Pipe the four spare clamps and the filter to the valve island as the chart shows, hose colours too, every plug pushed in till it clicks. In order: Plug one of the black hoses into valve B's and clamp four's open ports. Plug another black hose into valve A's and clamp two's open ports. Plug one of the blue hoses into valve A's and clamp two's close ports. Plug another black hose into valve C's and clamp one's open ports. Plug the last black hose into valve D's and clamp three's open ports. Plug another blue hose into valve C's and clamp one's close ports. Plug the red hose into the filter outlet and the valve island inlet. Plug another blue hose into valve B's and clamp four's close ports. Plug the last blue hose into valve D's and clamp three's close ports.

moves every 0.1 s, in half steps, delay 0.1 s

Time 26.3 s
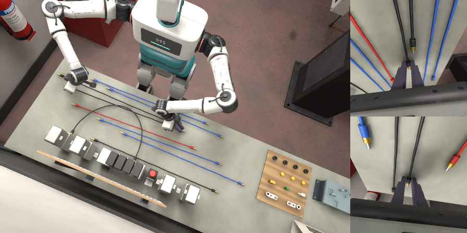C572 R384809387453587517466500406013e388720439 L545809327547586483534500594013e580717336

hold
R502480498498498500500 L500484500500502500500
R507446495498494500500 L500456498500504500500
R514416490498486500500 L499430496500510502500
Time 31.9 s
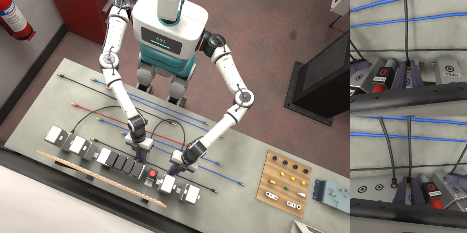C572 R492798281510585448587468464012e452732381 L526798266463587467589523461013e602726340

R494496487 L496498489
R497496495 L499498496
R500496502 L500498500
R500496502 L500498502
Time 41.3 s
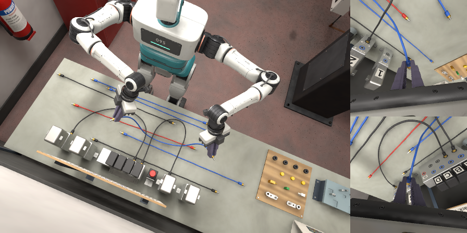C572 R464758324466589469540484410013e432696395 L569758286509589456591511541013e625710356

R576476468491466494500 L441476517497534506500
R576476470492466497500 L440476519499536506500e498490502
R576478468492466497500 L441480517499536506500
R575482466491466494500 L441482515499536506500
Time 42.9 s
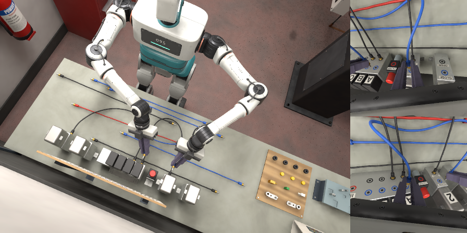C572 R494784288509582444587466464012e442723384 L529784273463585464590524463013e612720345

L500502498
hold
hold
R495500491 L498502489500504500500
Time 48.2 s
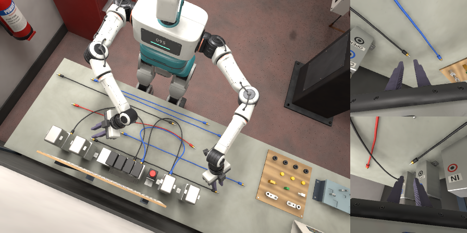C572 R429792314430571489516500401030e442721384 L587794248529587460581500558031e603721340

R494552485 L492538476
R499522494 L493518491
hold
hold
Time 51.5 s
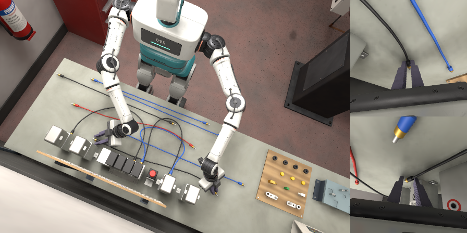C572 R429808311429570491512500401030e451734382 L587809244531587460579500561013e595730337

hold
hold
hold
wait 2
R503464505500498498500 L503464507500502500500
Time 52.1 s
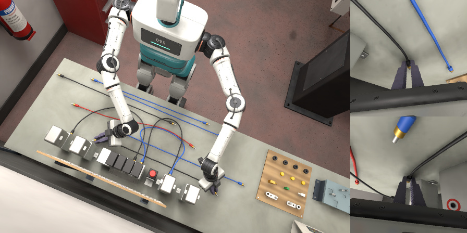C572 R429808310429570491512500401013e451734382 L587809244530587460579500561013e595730337

R506428511500494498500 L504428513500506500500
R512404516500488500500 L503406519500512500500
R518400515500482500500 L502402525500518500500
R524396514502480500500 L500400526502522500500e552452529
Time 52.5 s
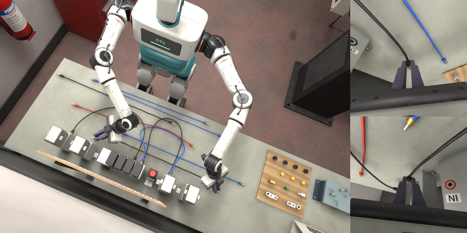C572 R432792313431571486520499402013e441718385 L587793247528586458583500556013e606720341

R528398515502478500500 L497402530502524500500e546452530
R539406512502472500500 L490408537500528498500e547466532
R551416508502468500500 L483418544500532498500e549478534
R562432506500466502500 L476434549502534500500
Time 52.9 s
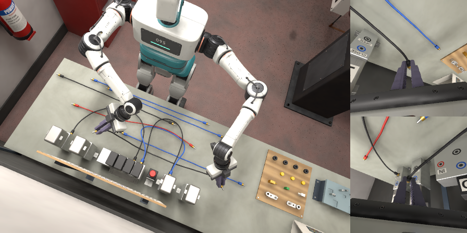C572 R440772316435571473539500408013e436703390 L585773255519587454593500538013e616712349

R570448503500464502500 L471452552502536500500
R575466500502464500500 L467468553502536498500
R579478499502464498500 L463478553502536498500
R582486497500464498500 L461486552502536500500
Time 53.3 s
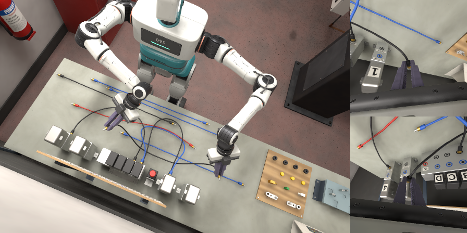C572 R455762316444571457562501422013e437697393 L578763266506587451599500512013e625712355

R582490495500464500500 L459492550502536500500
R579502491500462500500 L460504546502536500500
R571518485500462498500 L458518536502536500500
R555544475500466498500 L457544515502534500500
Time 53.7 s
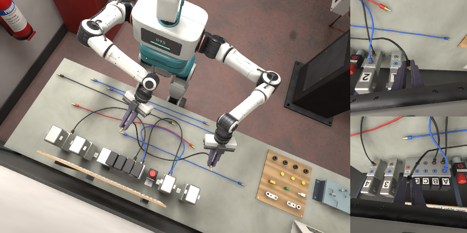C572 R473761315459571443582500442013e439696392 L569763276493587451599499484013e630715359

R538568464500470498500 L460568496502530500500
R513586458500476500500 L465584476502522502500e484510483
R493592454500484500500 L474588461500514502500
R483592453500488498500 L477586454498510500500
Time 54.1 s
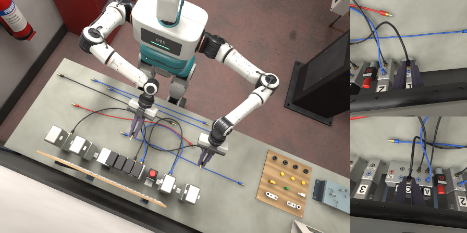C572 R479777307471571436592501460013e438707388 L561778274483588455594500465013e626718355

R479588452498492498500 L480586450500508500500
R479576452498496500500 L479572452
R482558459500498500500 L483554457498502500500
R488530476 L490528474
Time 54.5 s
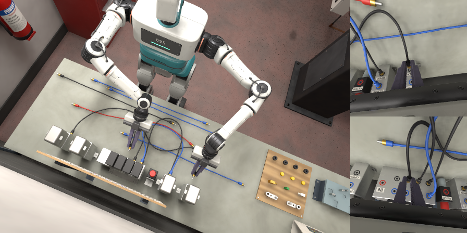C572 R475795296475572435594500465013e440718385 L556795264481588457592500460013e617722348

L497508491
R498498500
hold
L500500500
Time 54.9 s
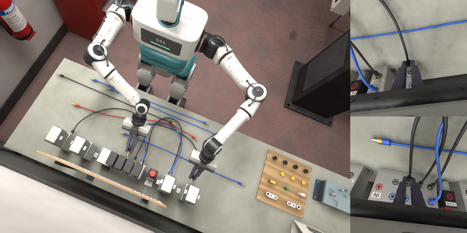C572 R474797294475571434594500465012e440719385 L556798261481588456592500460013e616722347

hold
hold
hold
hold
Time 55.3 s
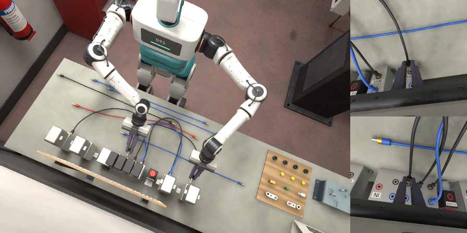C572 R474797294475572435594500465012e440719385 L556798261481588456592500460013e616722347

hold
hold
R497500491498502500500 L496500489502500500500
R495502481498504500500 L493500481
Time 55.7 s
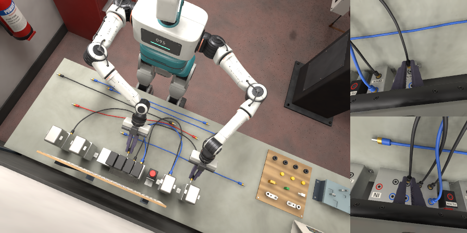C572 R474797294475571434594500465012e440720385 L556798261481588456592500460013e615722346

R493504481 L491500480
R495500483 L493500483
R493498483 L492498485
R491500480 L491498480
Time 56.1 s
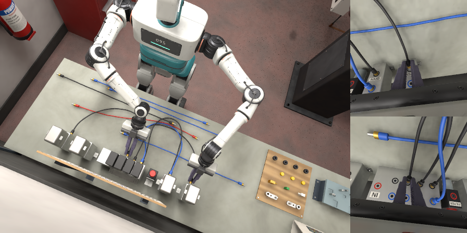C572 R473797290474571435593500463012e442721384 L554798257481588457592500460013e612723344

R488500474 L488498474
R487500469 L487500469
R485500465 L485498465
R484500461 L484500461495500503500
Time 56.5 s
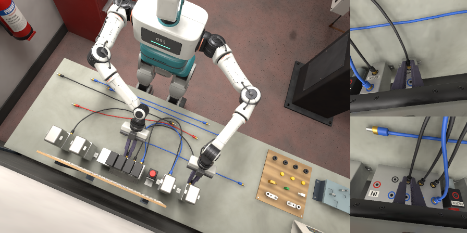C572 R472797288474573436593500463012e443723384 L554798256482589459592500460013e607723342

R484500461 L482500461
L484500463
R489500470 L488500472e506494503
R492498485 L494498487e511490506
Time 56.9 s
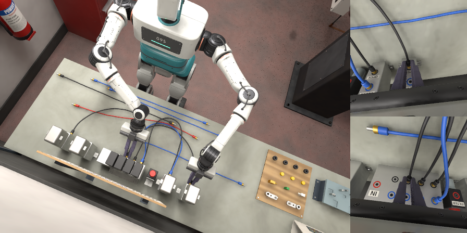C572 R472797287474574437593501463013e444723383 L553798255482590460592500460013e607723342

R499498496 L497498493
R500498500496500501500 L498498500
R502498502 L498498500
hold
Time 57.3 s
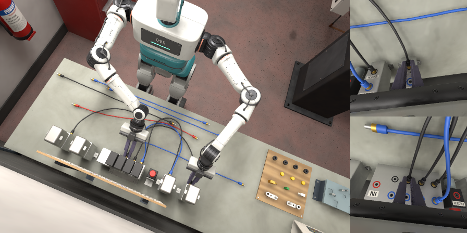C572 R472797287474571435593500463012e442722383 L553798255481588457592500460013e609722343

hold
R500498502500500500510 L498498500500502500510
R502498502500500500509 L498498500500502500509
hold
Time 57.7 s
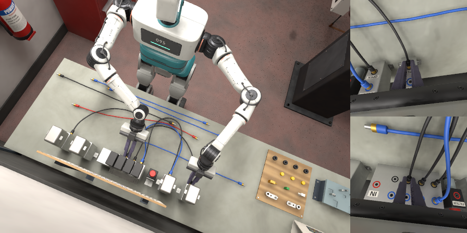C572 R472797287474571435593500463012e442722384 L553798254481589458591500459016e609722343

R502498502 L500498502
hold
L502500500
R501496504 L502496502
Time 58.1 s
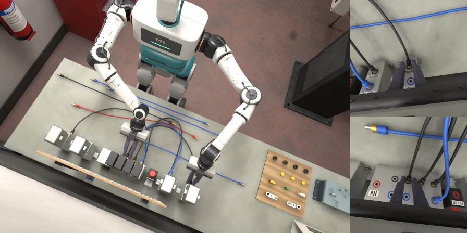C572 R472797288474571435593500463021e442722384 L553798255480588457591501459022e609722343

R509472522 L508470515
R518442541 L514440529
R518416550 L518420539
R510410550500504500500 L515416547500496500500
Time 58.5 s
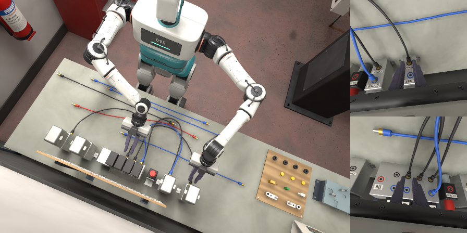C572 R475786295474571434593500463021e439713386 L555786260480588457591500459022e616718347

R484426560502514498500 L497432556500486500500
R456450574503522496500 L479454565500476500500
R432480580503528494500 L467478568500468500500
R418502580503534494500 L459496566500466500500e479474493
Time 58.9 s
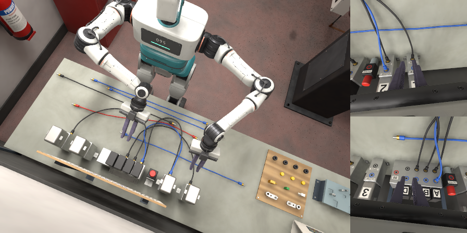C572 R467774311467572439587498450021e430703393 L552775274488588453597500475022e620714351

R414512579505536495500 L455506564502466498500
R414512579505536495500e456486535 L455508562502464498500
R414512579503536494500 L457508562500464500500
R416514581505536495500 L457506564500466500500
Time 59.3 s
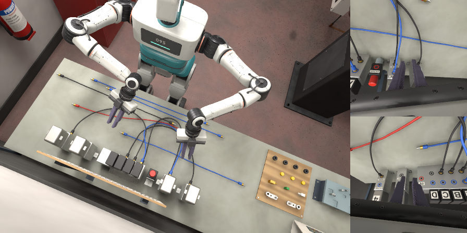C572 R448776328456575451571495429021e419700401 L542776288501587452600500502022e611708347

R416512581505536495500 L457506564500466500500
R416512581505536495500 L457508564500464500500
R416514580503536494500 L455506564502464500500
R418514580503536494500 L455504564502464500500
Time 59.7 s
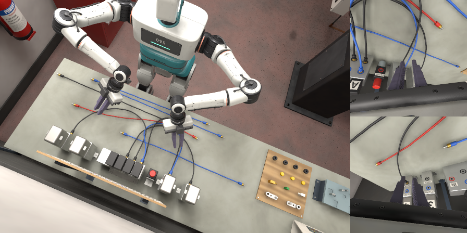C572 R430779345448578465549494413021e408701412 L532777302514587453596500528022e596704342

R418512582505536495500 L457506564500466500500e417482488
R418510582505536495500 L457508566500466500500e416484492
R420510580503534494500 L457506566500464500500
R422512580503534494500 L457506566500464500500
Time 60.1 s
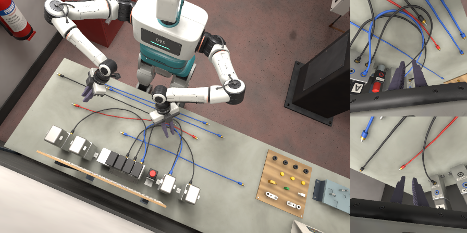C572 R411781363445581481524494403021e397704426 L523779316526587459585500553022e577701340

R422512580505536495500e466514571 L457506564500466500500
R422510580505534495500e472514574 L455506566500466500500
R422510580503534494500 L455506566500464500500
R422510580503534496500 L455504566500466500500e421492522
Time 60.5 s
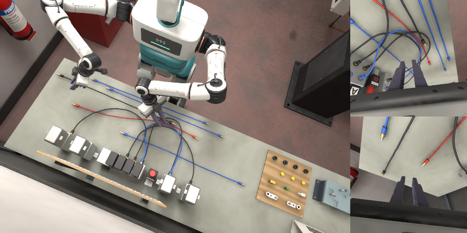C572 R394783381446584498498496400021e390708443 L513780331537587467567500574022e559702341

R422510579503534496500 L455506568500466500500e424482530
R424514579503534494500 L455510566500466500500e428496529
R429526576503534494500 L457526564500466500500
R436540567505530497500 L460542556500470500500
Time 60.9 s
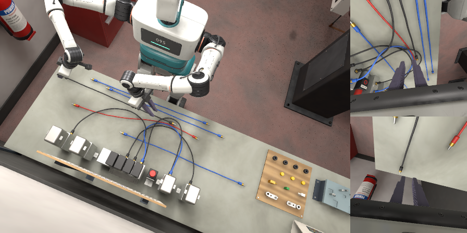C572 R377787398452587513472498404021e387716460 L502783346545586478545499589022e542702347

R461558540502518498500 L476556533500482502500
R485566516e495532503 L492560513500494502500
R498540502 L500540502
R500514500
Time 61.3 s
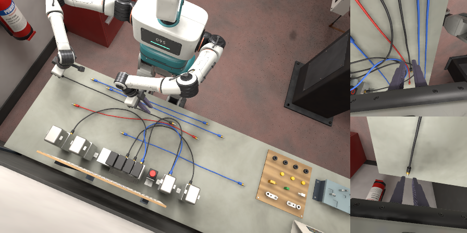C572 R371799404454587518464500407021e386722463 L499794350547586481538500593022e536708348

hold
R502498500500500500500
R500502500
R500520502500502500500
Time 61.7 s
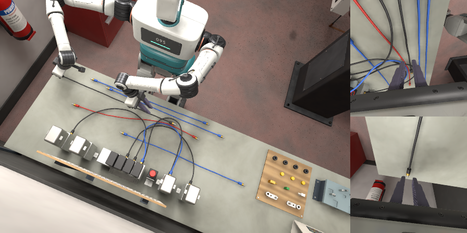C572 R372799404453587518464500407021e386722463 L499794350546587481538500592022e536708348

R501538506
R501542504500502500500e499518494
R500538502e499516492
R500522500e499512494
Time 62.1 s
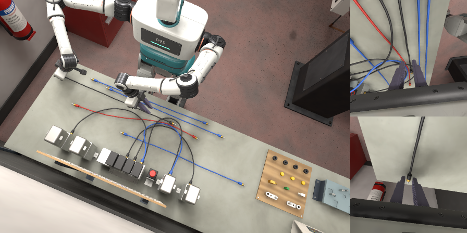C572 R372808404454587519463500407021e386725461 L499794350546587481538500592022e537709348

R500506500500500500500
hold
hold
R500500500500500500479
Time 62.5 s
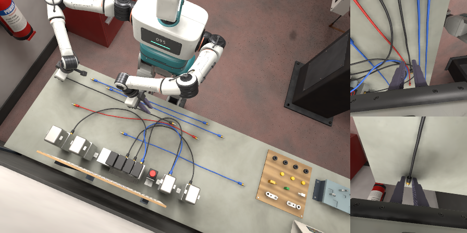C572 R372809404454587519463500407021e386725461 L499794350546587481538500592022e536708347

hold
hold
hold
hold
hold
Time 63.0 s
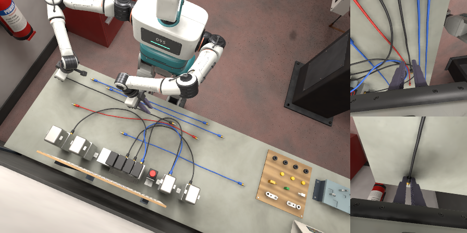C572 R372809405454587519463500407012e386725461 L499794350546587481538500592022e536708347

R498496502
R478478509
R456460519
R437462528
R426472530
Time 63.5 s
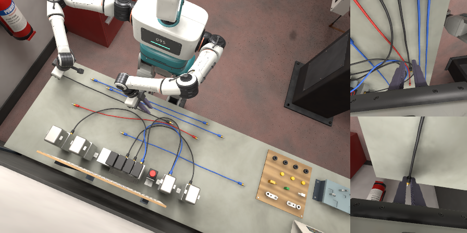C572 R365803407454587519463500407012e386726468 L499794350546587481538500592022e536708347

R424478532
R424478532
R428478531
R439482527
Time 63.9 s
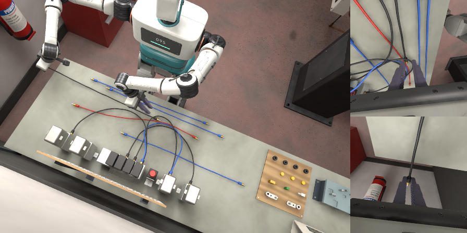C572 R348798414454587519463500407012e388727476 L499794350546587481538500592022e536708347

R465490515
R489498504
hold
hold
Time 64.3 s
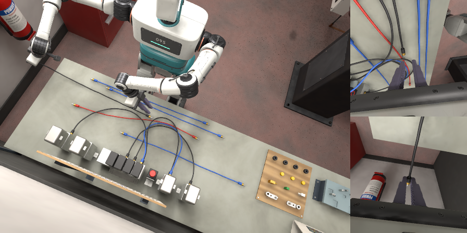C572 R342796417454587519463500407012e388728477 L499794350546587481538500592022e536708347

R500500500
hold
L499512496500502500496
L495530491500504500500
L494544487500504500500
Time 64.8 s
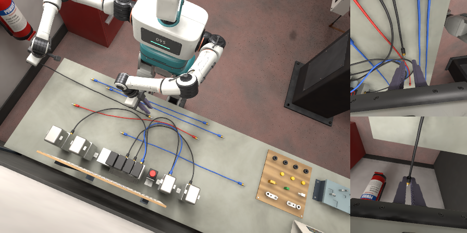C572 R342796417454587519463500407012e388728477 L499796349546587480539500592019e536710347

L492548487500504500500
L493546491500504500500
L497542495
L498532498
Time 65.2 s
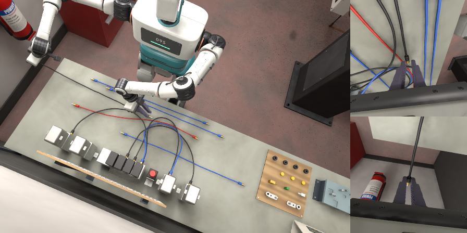C572 R342796417454587519463500407012e388728477 L498806347546586479541500591018e533717347

hold
hold
L500500500500502502483
hold
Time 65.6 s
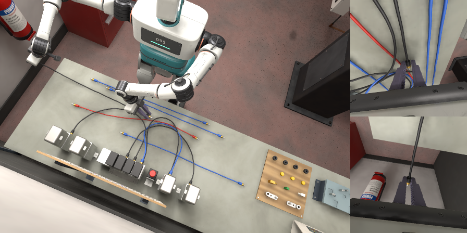C572 R342796417454587519463500407012e388728477 L498809347546586479542500591018e533718347

L500500500500500500500
hold
hold
hold
